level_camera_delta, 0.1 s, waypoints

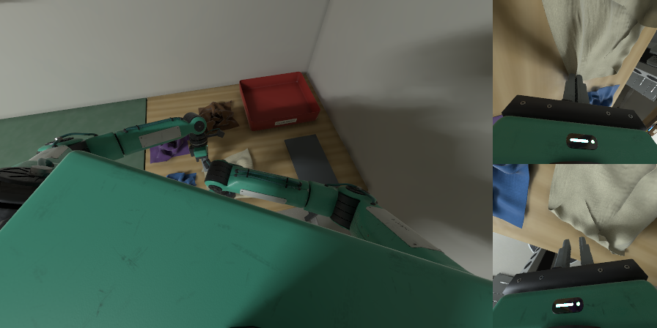R -77 719 233, 0 100 1, 69 -1 72, 17. L -173 752 376, 10 89 -45, 18 -46 -87, 2. Base. Head 18 62. Camera 779, 0 88 47, 100 0 0

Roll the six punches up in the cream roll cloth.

R494499501500489500499 L500499500496500499502 E499500
